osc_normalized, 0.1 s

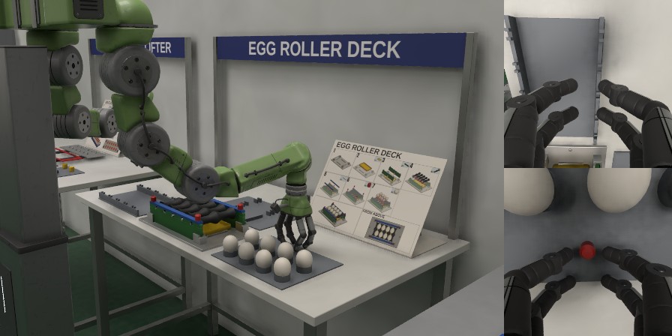R 536 -301 875, 0 0 -100, 4 100 0, 31, tips 18 -23 147, 18 23 146, -18 23 147, -18 -23 146. L 517 473 989, 0 0 -100, 100 -5 0, 22, tips 18 18 147, 18 -19 147, -18 -19 147, -18 19 146. Base. Camera -535 -1260 1434, 67 71 -23, 73 -68 0

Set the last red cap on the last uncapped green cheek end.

[0.002, 0.000, -0.006, 0.000, 0.000, 0.000, 0.51, 0.000, 0.000, 0.000, 0.000, 0.000, 0.000, 0.000, 0.000, 0.000, 0.000, 0.000, 0.000, 0.000, 0.000, 0.000, 0.000, 0.000, 0.000, 0.66, 0.000, 0.000, 0.000, 0.000, 0.000, 0.000, 0.000, 0.000, 0.000, 0.000, 0.000, 0.000, 0.000, 0.000, 0.000]
